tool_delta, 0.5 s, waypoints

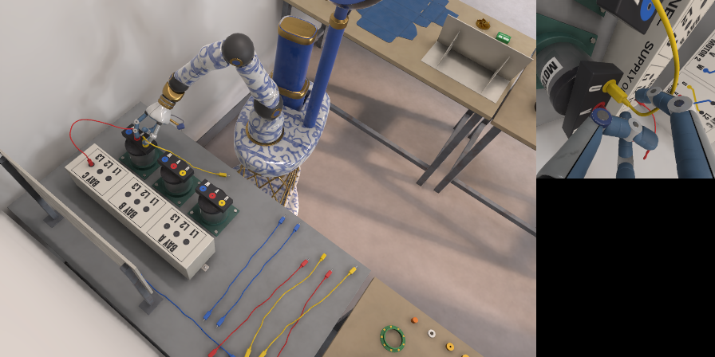R -354 1300 865, -53 62 -58, -42 -78 -46, 33, tips 0 28 102, 20 11 146, -20 11 147. Base. Camera 1488, 7 87 48, 100 -8 0

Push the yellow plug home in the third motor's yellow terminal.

R500503433514499502500t500500500i500500500m500500499 B500500500
